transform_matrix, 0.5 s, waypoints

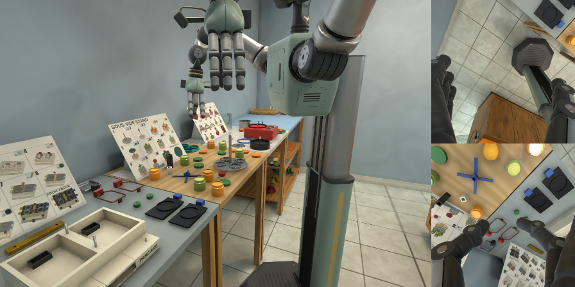R 469 -45 327, 14 5 -99, -25 97 1, 35, tips 0 -28 145, 23 97 134, 0 26 147, -23 97 134. L 368 423 461, 0 0 -100, 0 -100 0, 126, tips 0 76 145, 23 -74 147, 0 -74 147, -23 -74 147. Base. Camera 407 926 466, -3 -96 -27, -100 4 -2
right matrix: -0.957 -0.255 0.140 0.469 -0.251 0.967 0.047 -0.045 -0.147 0.010 -0.989 0.327; gripper: 0.035; thumb: 0.000 -0.028 0.145; index: 0.023 0.097 0.134; middle: 0.000 0.026 0.147; ring: -0.023 0.097 0.134
left matrix: 1.000 0.000 -0.003 0.368 0.000 -1.000 -0.002 0.423 -0.003 0.002 -1.000 0.461; gripper: 0.126; thumb: 0.000 0.076 0.145; index: 0.023 -0.074 0.147; middle: 0.000 -0.074 0.147; ring: -0.023 -0.074 0.147
base: 0.000 0.000 0.000

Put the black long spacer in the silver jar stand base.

right matrix: -0.767 -0.575 0.284 0.560 -0.537 0.818 0.205 -0.175 -0.350 0.005 -0.937 0.210; index: 0.023 0.102 0.129; ring: -0.023 0.102 0.129
left matrix: 1.000 0.000 -0.003 0.367 0.000 -1.000 -0.002 0.424 -0.003 0.002 -1.000 0.461
